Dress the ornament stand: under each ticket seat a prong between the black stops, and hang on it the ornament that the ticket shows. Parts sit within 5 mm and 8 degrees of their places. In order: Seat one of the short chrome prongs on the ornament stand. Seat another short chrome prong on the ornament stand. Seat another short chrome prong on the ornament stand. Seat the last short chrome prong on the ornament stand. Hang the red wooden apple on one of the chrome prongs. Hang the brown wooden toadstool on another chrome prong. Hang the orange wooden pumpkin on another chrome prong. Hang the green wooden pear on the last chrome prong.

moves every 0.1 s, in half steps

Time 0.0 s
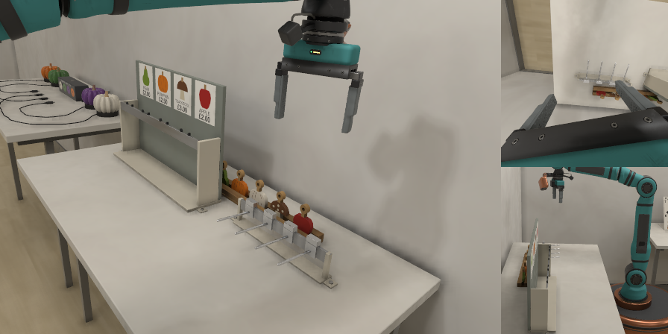C522 R530541401500600500414500551110

R498498499500500500460
R495504504501500498460
R492514512505502496460
R484528525509504494463
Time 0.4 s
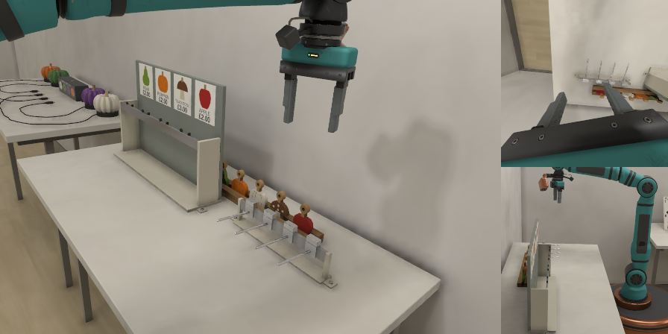C522 R529542403501600502414500551067

R479542536511508490500
R472558551516510486500
R467572562521512483500
R464582570524512482500
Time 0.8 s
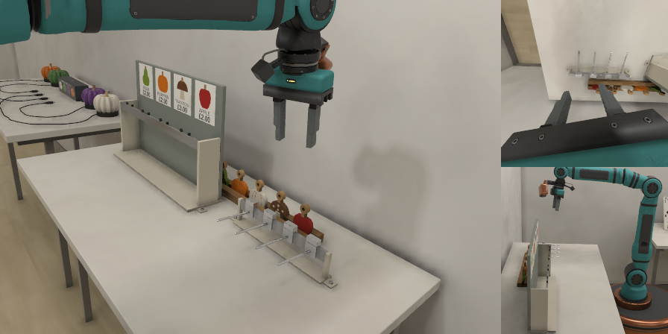C522 R525554413510599511418502557052

R461586575525512480500
R462588578525512480500
R460588577526514479500
R460588577526514479500
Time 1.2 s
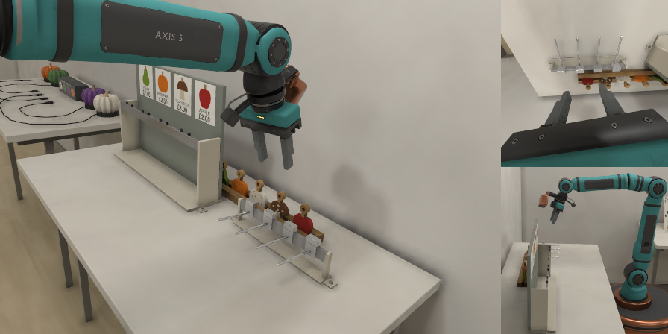C522 R518570427524594524423503564052

R460588577526514479500
R460588577526512479500
R461586575526512479500
R462584573525512480500
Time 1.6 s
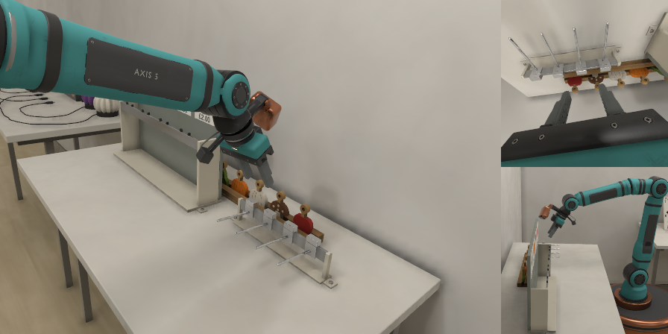C522 R511587441538586535429503571052

R464578570524512482500
R468568560520510484500
R474554548518508488500
R481538533514506490500
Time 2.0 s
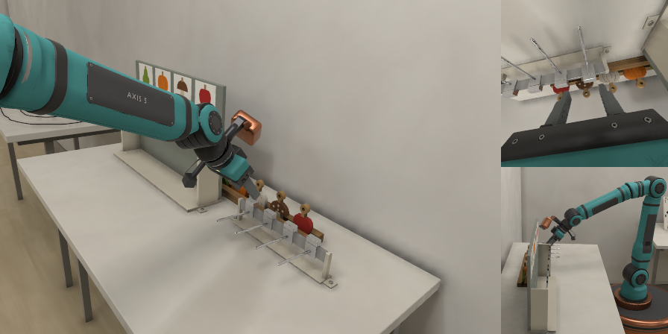C522 R506599451549577542434501575052

R486526522509504494500
R492512512
hold
hold
hold
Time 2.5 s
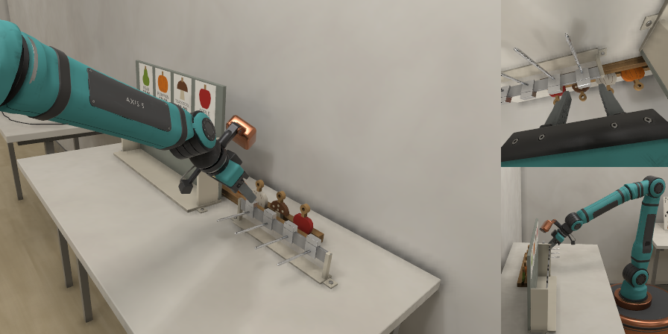C522 R505601453551575543435500576052

hold
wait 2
R503506502
R509514508
R514524511
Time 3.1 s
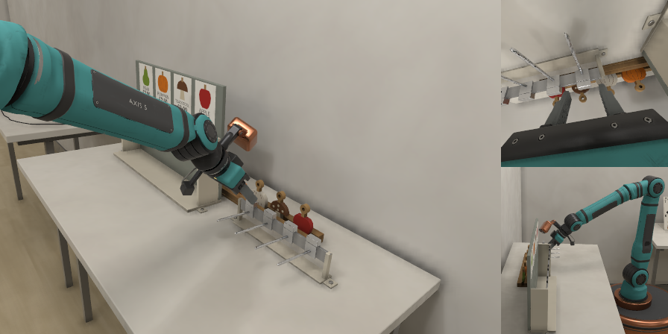C522 R506603455551575543435500576052

R517528514
R514524511
R511518509
R507508504
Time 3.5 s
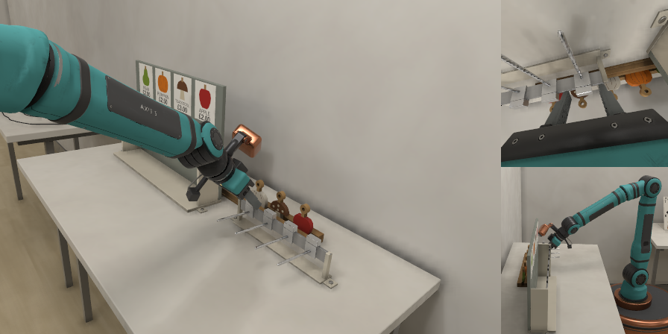C522 R509608457551575543435500576052

hold
hold
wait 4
R498496496
hold
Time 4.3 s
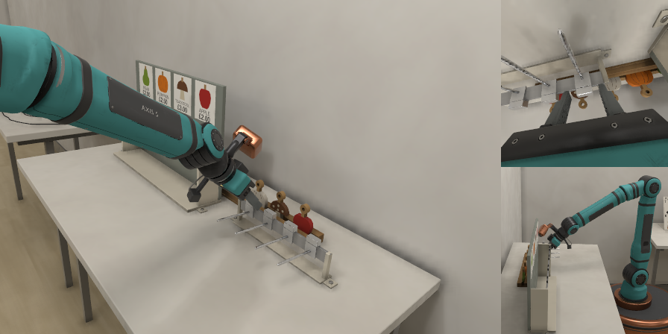C522 R509608457551575543435500576052

hold
hold
hold
R498498499501500498460
R498498499501500498460
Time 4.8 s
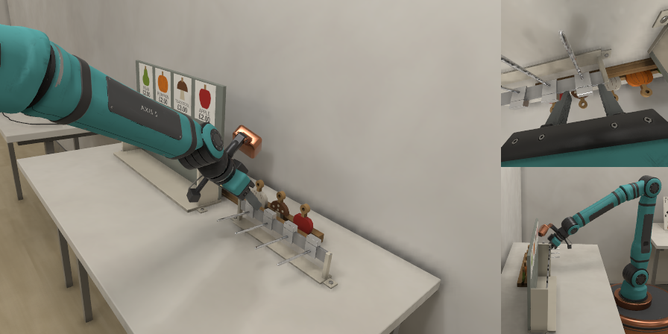C522 R509608457551574543435500576040

R498496499500500500460
R500496500500500500471
hold
hold
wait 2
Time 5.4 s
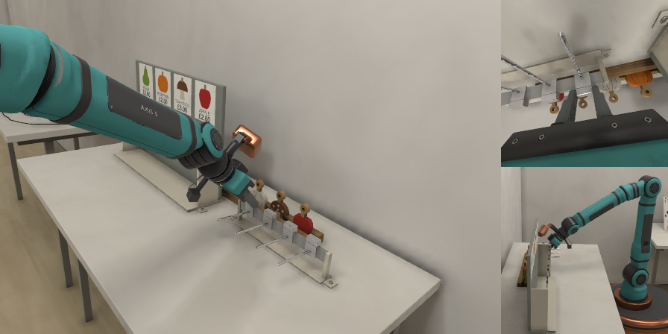C522 R509608457551575543435500576029

R498490499
R499478497
R499460497
R499442497
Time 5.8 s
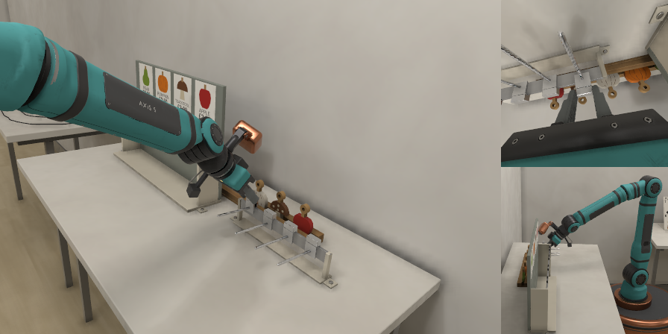C522 R509604457551575543435500576029

R486426500
R466416502
R440416504
R419420504
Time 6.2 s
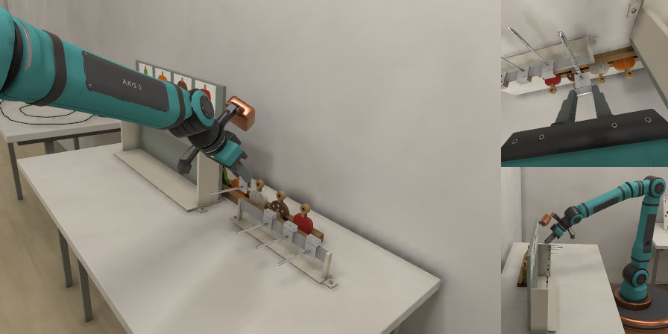C522 R502589457551574543435500576029

R403430506499500502500
R395434508
R395436515
R395438523
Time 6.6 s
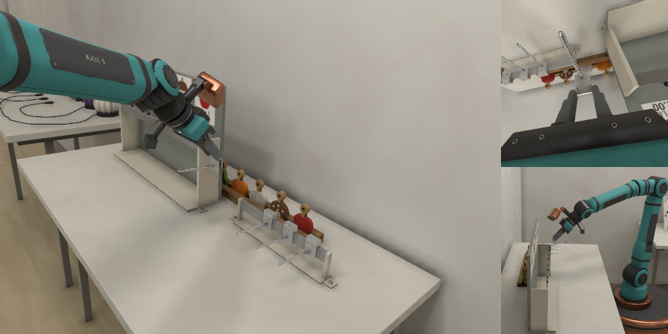C522 R483577459551575542436501576029

R401440536501500503500
R405444551
R417450570498498503500
R430458586
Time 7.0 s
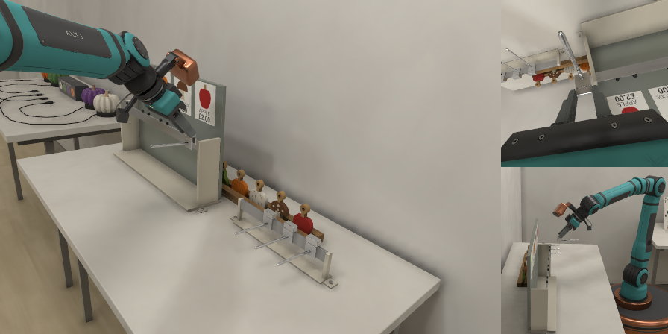C522 R467568469550576542435500576029

R447468597
R465478599
R479486591502500501500
R490492574
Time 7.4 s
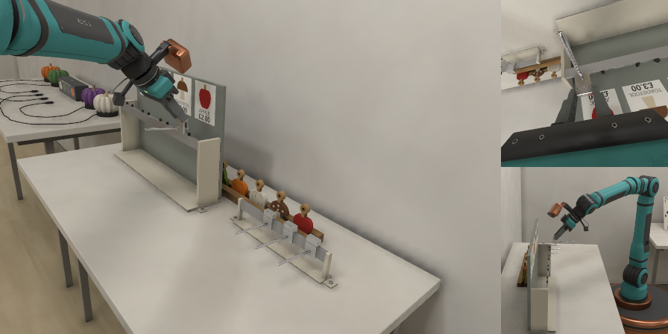C522 R461564487549576542435500576029

R497494556
R502496534500500500500
R501496517
R500496507
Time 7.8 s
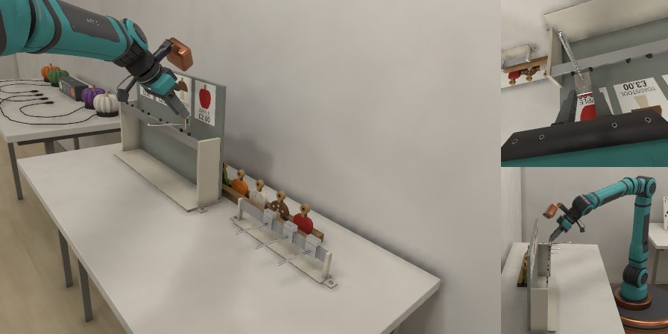C522 R460564494549577541435500576029

hold
hold
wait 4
R500506496
R502516494501500498500
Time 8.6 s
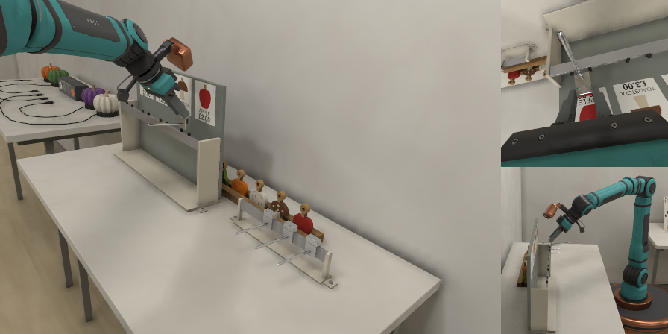C522 R460564494549577541435500576029

R503522495
R502522497
R501522498
R501522498
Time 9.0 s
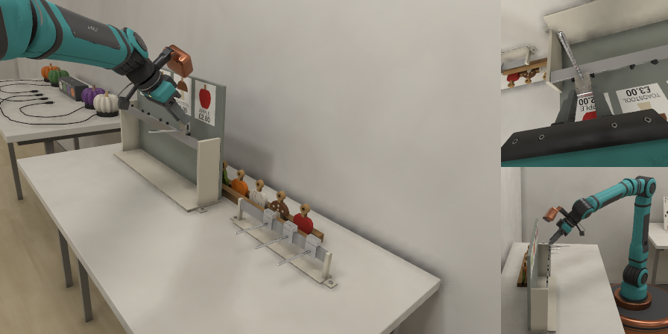C522 R461569494550576542435501576029

R501522498
R501524498
R501524498
R501520498
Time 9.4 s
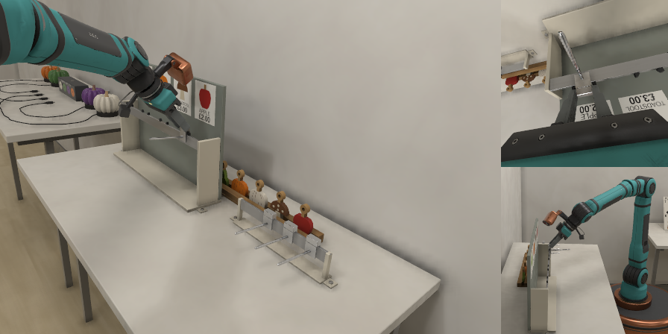C522 R461574494550576542435501576029

R499510497
R499502497
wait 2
R501498498500500500523
hold
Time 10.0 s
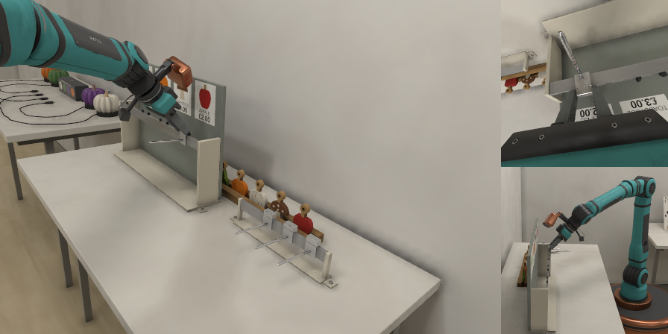C522 R461575494550576542435500576029

hold
hold
hold
hold
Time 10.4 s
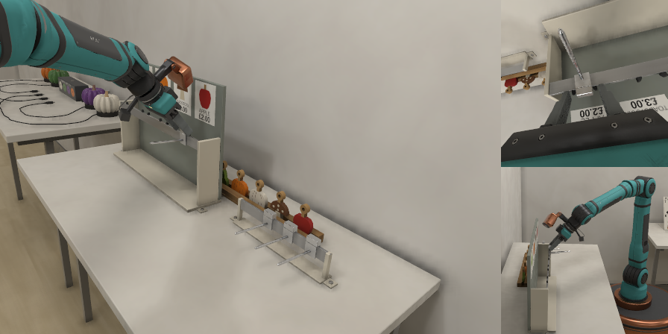C522 R461576494550576542435501576052

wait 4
R500496496
hold
hold
R501498498
hold
hold
R499496497
R494488491
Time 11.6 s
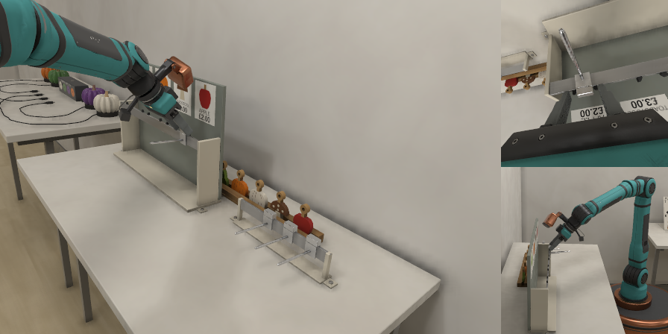C522 R461575494550576542435501576052

R489478484
R486470467
R489472450
R508492432
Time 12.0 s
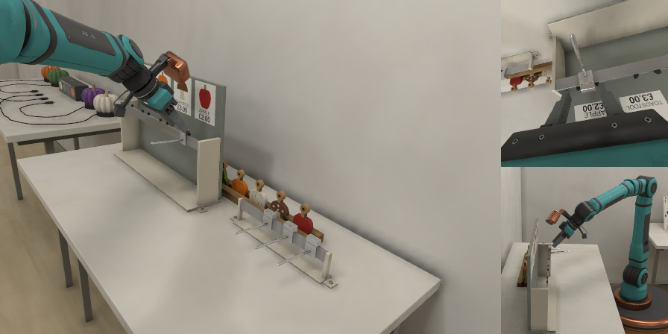C522 R459571489550576542435500576052

R533516416
R553536410
R562544407
R569546409501500498500
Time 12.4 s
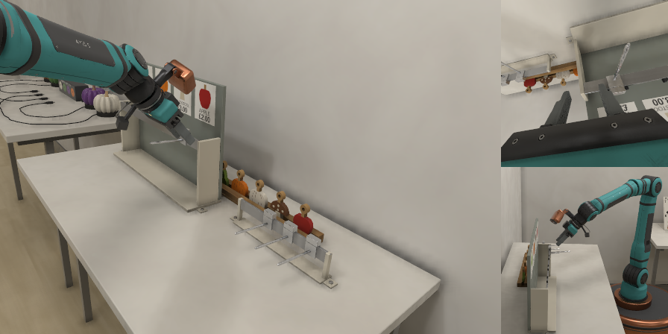C522 R467577474550576542435500576052

R574546412
R579546418
R583546423
R589546429
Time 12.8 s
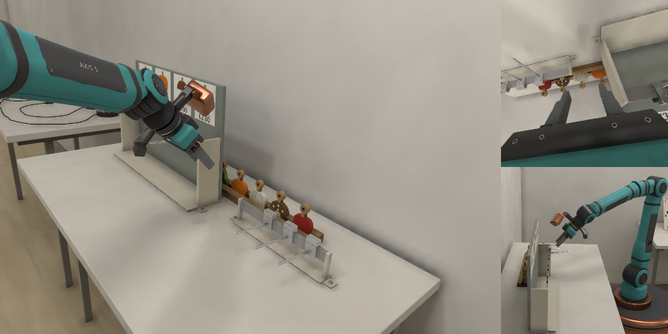C522 R481585459550575543435500576052

R593544434501500498500
R597544441
R599542447
R596538455501502498500
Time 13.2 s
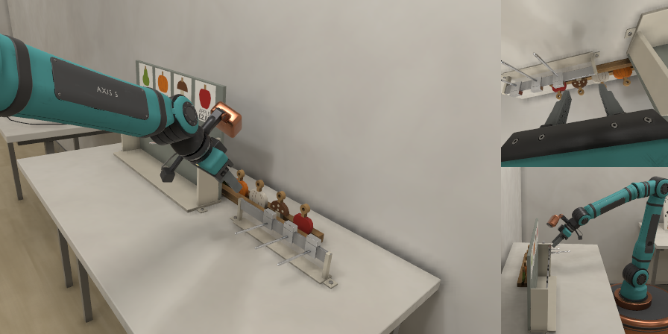C522 R498594448550575543435500576052

R590534460
R577528469
R561522475
R541514484
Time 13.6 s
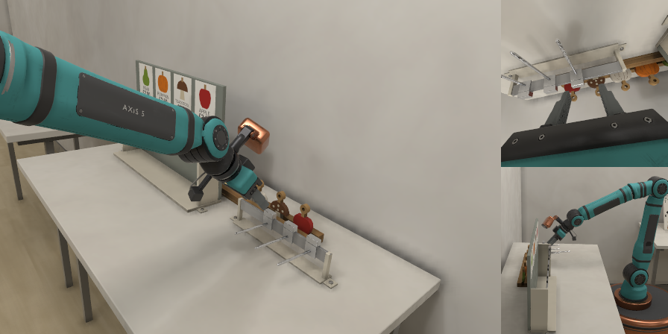C522 R513600442550575543435500576052

R524508489
R510502495
hold
hold
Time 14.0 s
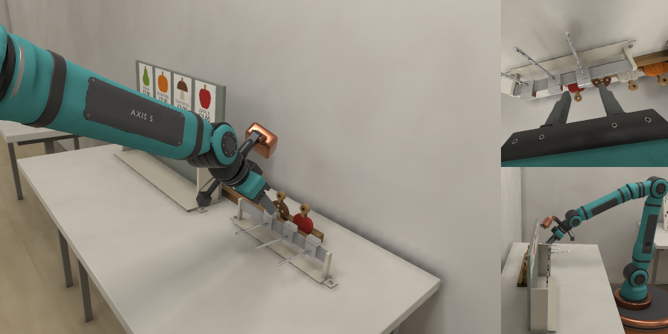C522 R517601441551575543435500576052

hold
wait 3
R503506502
R508514505
R514524511
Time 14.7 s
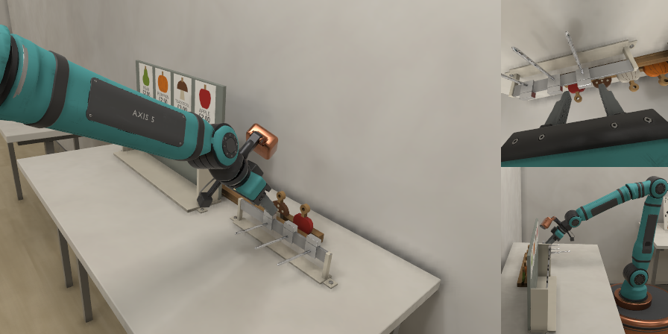C522 R517603441551575543435500576052

R515526514
R513524513
R509518508
R505508503
